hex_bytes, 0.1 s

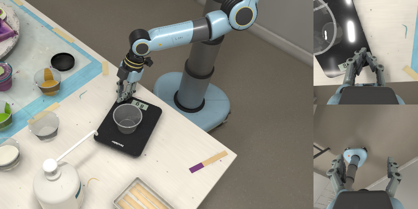R -171 657 1375, 0 100 0, -9 0 100, 104. L -34 872 676, -23 94 -24, -71 1 71, 0. Camera 907, 8 80 60, 99 -11 0

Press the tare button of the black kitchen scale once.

8008008008008008000007F87FF811800800800FFF
